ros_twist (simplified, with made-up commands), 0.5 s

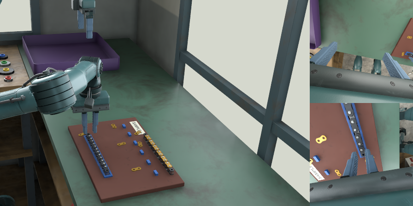R 433 -143 53, 0 0 -100, -100 6 0, 19. L 507 202 267, 0 0 -100, 0 -100 0, 110. Base. Camera 127 -1281 727, 38 82 -44, 92 -39 7

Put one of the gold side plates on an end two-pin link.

right_twist: {linear: {x: 0.105, y: -0.069, z: 0.012}, angular: {x: -0.02, y: -0.01, z: -1.58}}
right_gripper: {position: 0.019}
left_twist: {linear: {x: 0.000, y: 0.000, z: 0.000}, angular: {x: 0.00, y: 0.00, z: 0.00}}
left_gripper: {position: 0.110}
cmd_vel: {linear: {x: 0.000, y: 0.000}, angular: {z: 0.000}}
